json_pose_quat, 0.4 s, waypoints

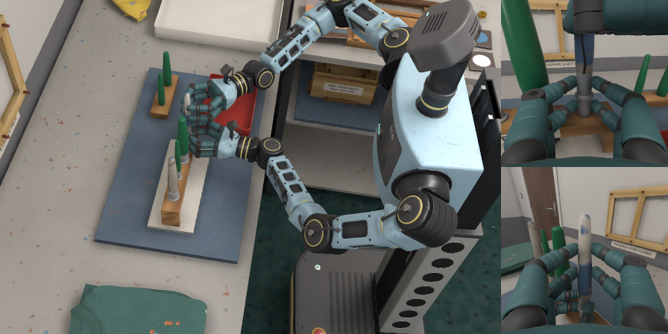R 583 -155 233, 78 62 0, 62 -78 1, 10, tips 19 -13 130, 19 14 130, -19 15 131, -19 -15 131. L 581 -150 135, 98 -20 1, -20 -98 -2, 13, tips 19 14 130, 19 -15 131, -19 -15 131, -19 14 131. Base. Camera 468 910 1469, -3 -59 -81, -100 -4 7
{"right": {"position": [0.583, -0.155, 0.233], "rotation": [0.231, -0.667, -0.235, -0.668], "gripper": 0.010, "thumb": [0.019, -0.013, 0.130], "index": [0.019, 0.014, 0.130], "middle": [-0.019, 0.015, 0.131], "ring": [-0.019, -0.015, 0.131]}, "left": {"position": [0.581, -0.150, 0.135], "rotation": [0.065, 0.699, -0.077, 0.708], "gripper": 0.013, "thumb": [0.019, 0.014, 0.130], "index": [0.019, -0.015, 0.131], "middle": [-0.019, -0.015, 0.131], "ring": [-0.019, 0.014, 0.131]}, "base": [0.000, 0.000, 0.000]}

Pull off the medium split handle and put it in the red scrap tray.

{"right": {"position": [0.583, -0.155, 0.252], "rotation": [0.231, -0.668, -0.237, -0.666], "gripper": 0.000, "thumb": [0.019, 0.010, 0.118], "index": [0.019, -0.022, 0.108], "middle": [-0.019, -0.022, 0.107], "ring": [-0.019, 0.021, 0.108]}, "left": {"position": [0.580, -0.150, 0.135], "rotation": [0.064, 0.699, -0.077, 0.708], "gripper": 0.000, "thumb": [0.019, -0.020, 0.108], "index": [0.019, 0.031, 0.090], "middle": [-0.019, 0.032, 0.091], "ring": [-0.019, -0.032, 0.091]}}
